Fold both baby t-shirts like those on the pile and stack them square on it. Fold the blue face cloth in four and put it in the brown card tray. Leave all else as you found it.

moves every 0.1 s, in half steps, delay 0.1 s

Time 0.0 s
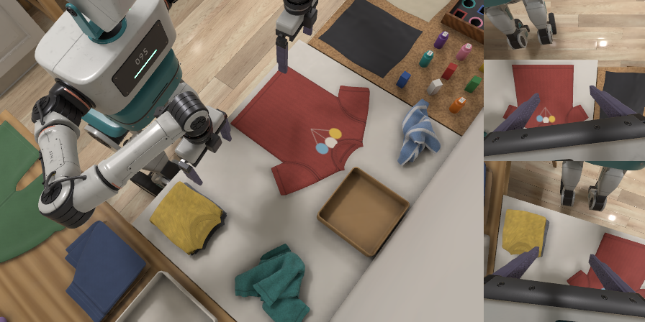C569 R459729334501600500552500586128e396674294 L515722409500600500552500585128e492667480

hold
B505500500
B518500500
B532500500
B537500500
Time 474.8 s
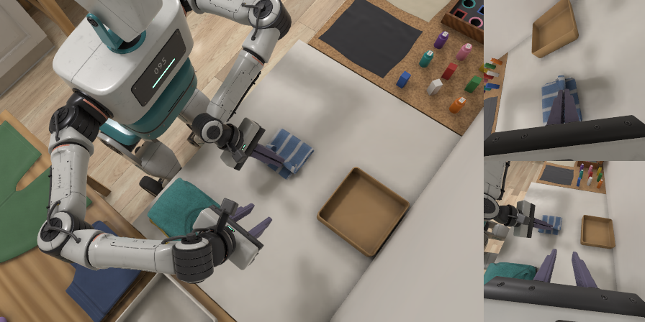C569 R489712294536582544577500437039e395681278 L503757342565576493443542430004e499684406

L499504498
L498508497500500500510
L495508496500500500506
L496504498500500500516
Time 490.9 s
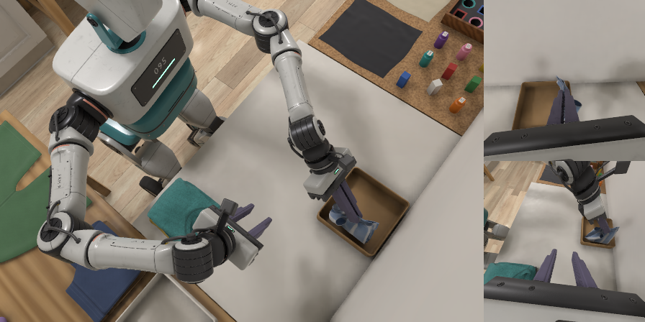C569 R489712294536582544577500437039e395681278 L547735295545571446438481424004e499693404

L503520505497500502500
L508518514497498502500
L515518521497498502500
L520518525498498504500
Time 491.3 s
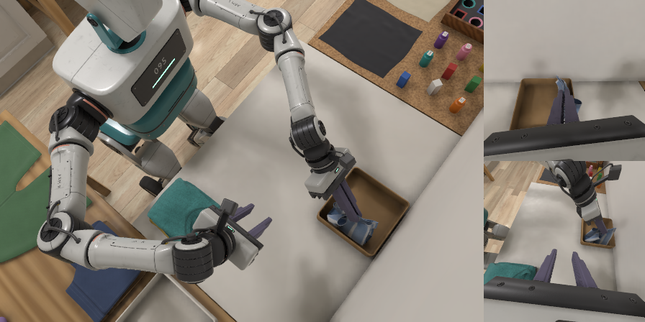C569 R489712294536582544577500437039e395681278 L548739297545570444439478424004e502695407

L521518527498496504500
L521520527e516502526
L520522525498498501500
L519522523
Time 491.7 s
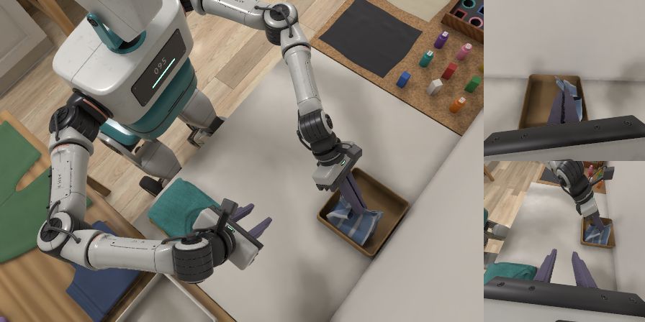C569 R489712294536582544577500437039e395681278 L553743303545570444441476423004e506697413

L518524522
L518526522
L516524518
L515522517
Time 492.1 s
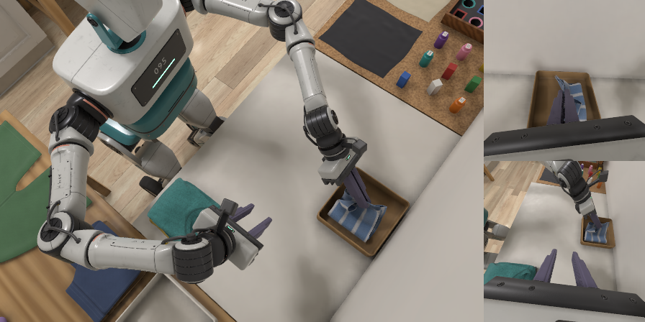C569 R489712294536582544577500437039e395681278 L557749308545570444441476423004e508699418

L511522514502500499500
L510522513
L506520510502500499500
L506520510502500499500
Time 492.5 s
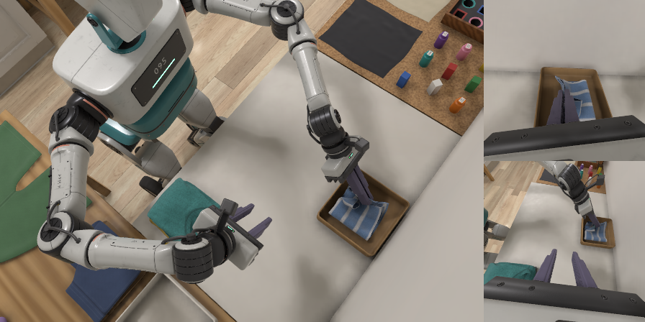C569 R489712294536582544577500437039e395681278 L559753310545570445441477423004e510702420

L507520507503500498500
L506518506
hold
hold
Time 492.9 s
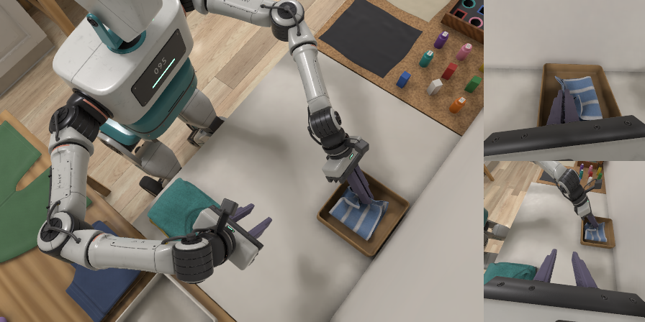C569 R489712294536582544577500437039e395681278 L561758312546571446441479422004e510703421

L500500500
hold
L500502500
L501504502
L502506503500500500510
L502506503500500500506
L505506504500500500513
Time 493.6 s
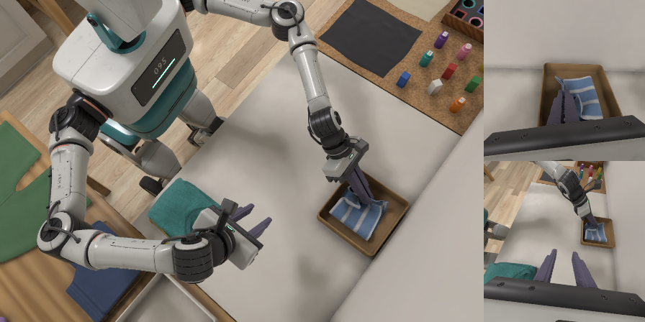C569 R489712294536582544577500437039e395681278 L561758312546570446441479422004e510704421

hold
hold
L501500502
L503500505502500499500
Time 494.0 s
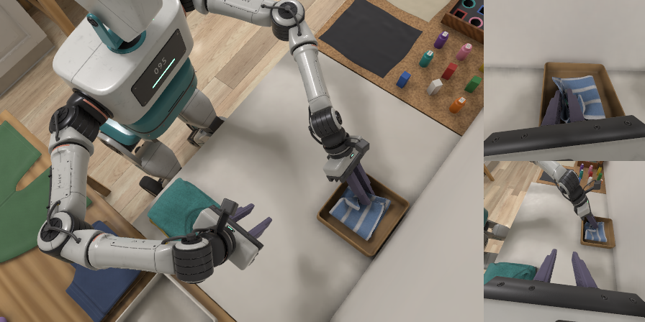C569 R489712294536582544577500437039e395681278 L561759313546570446441479422017e510704421

L505500509505500497500
L506498510509500492500
L506496510511500491500
L504494510509500492500
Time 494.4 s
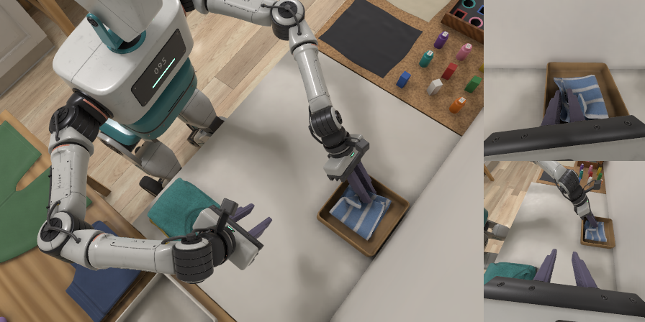C569 R489712294536582544577500437039e395681278 L562759314548571449440484422017e510703421

L497488511507500496500
L490478511
L486466511
L484462512
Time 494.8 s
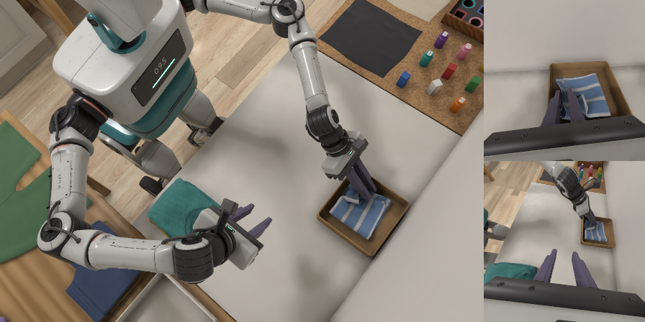C569 R489712294536582544577500437039e395681278 L562756317551572452440490421017e510701422

L483462511
L482462509
L480462503
L481466500
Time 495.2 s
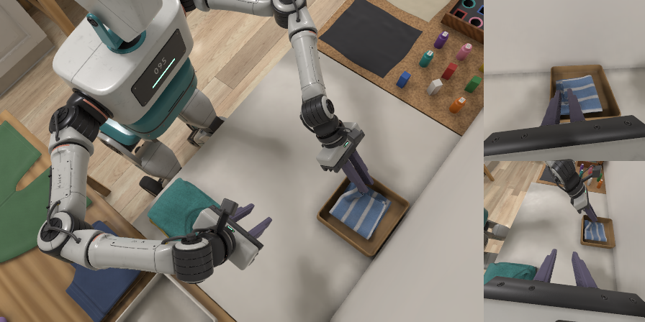C569 R489712294536582544577500437039e395681278 L558747319551572452439490421017e512696426

L487480498
hold
hold
hold
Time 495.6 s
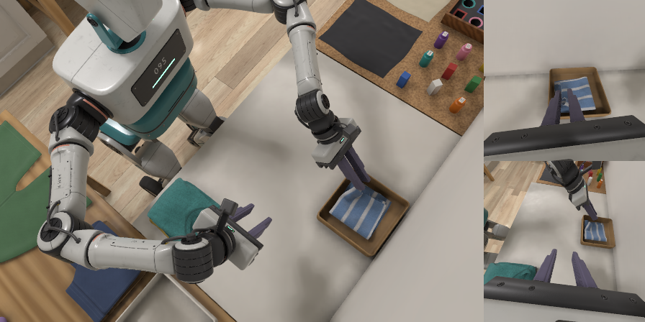C569 R489712294536582544577500437039e395681278 L555742319551572452440490421017e511693426

L496510482504502502495
L492520465507502507491
L492526460508504509500
L494526468508504509495
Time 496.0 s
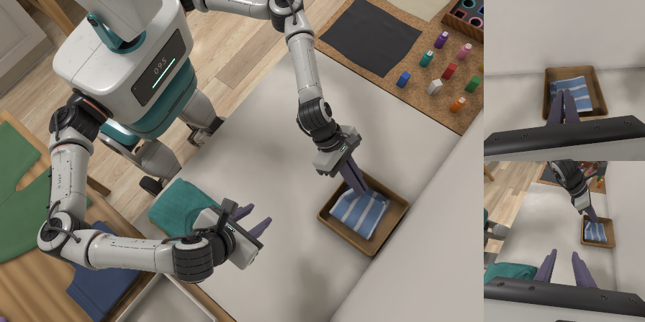C569 R489712294536582544577500437039e395681278 L554745314547575454439490421005e509694421

L497528476510504508500
L496530482509504506500
L497532488507504507500
L501536494505502509500
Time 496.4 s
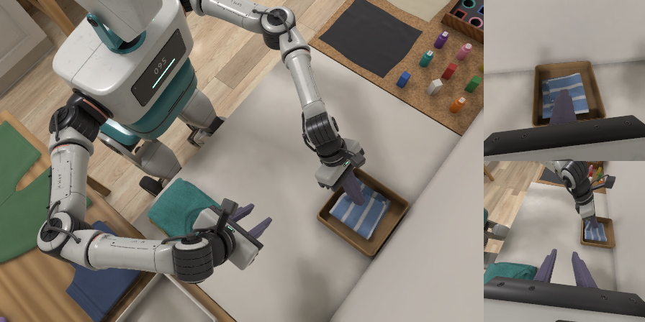C569 R489712294536582544577500437039e395681278 L553752309541581458437492423000e504698410

L502534496507500507500
L501528497507500507500
L500518504507500507500
L501508513507500503500
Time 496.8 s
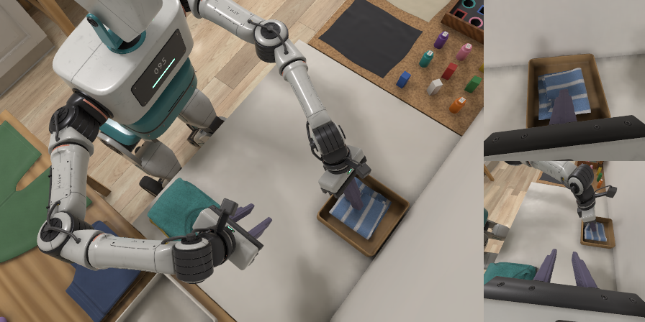C569 R489712294536582544577500437039e395681278 L554759309535586462437492423000e499701403

L501502521506500501500
L502500527507500503500
L505500527507500503500
L504500526507502503500
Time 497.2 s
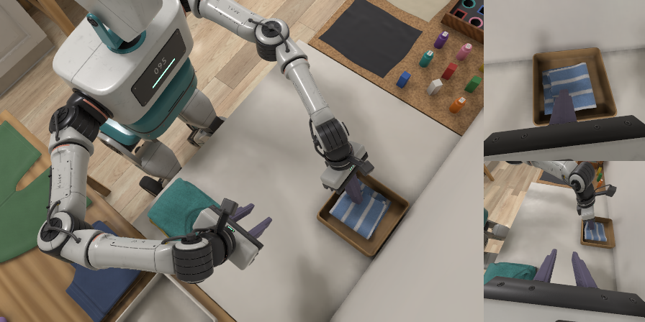C569 R489712294536582544577500437039e395681278 L554759313533588466437494422000e500701404

L503500528
L504500526504500502500
L504502526505500504500
L503502524505500504500
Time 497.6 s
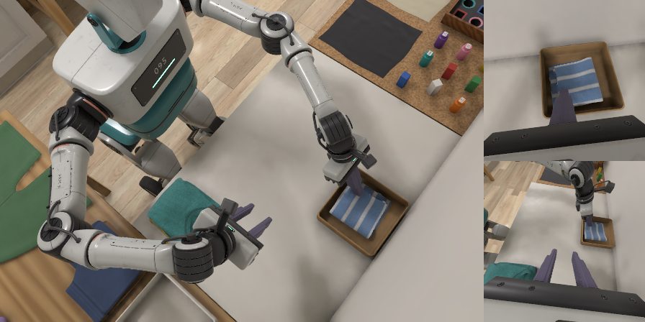C569 R489712294536582544577500437039e395681278 L555759319531590469437496423000e503700408

L504500518504500502500
L502498511504500502500
L500488504500500500500
L500476500497500495500
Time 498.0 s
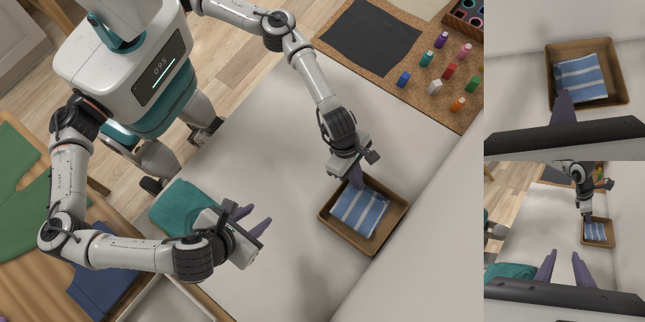C569 R489712294536582544577500437039e395681278 L556759322530591471437496423000e504700410

L503464498495500491500
L502456496493500493500
L500454493491498494500
L499456491489498493500
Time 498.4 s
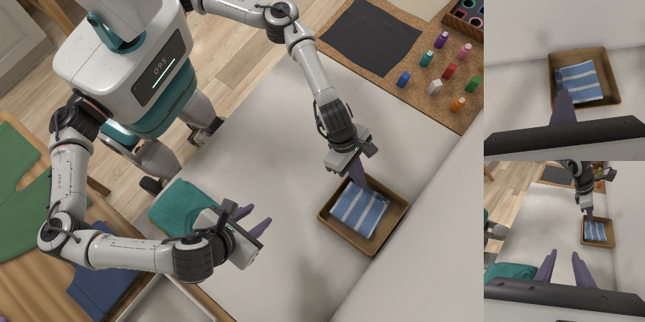C569 R489712294536582544577500437039e395681278 L556752322534588468436497423000e506696414

L496456486489500493500
L496458486489500493500
L496472490
L501492497
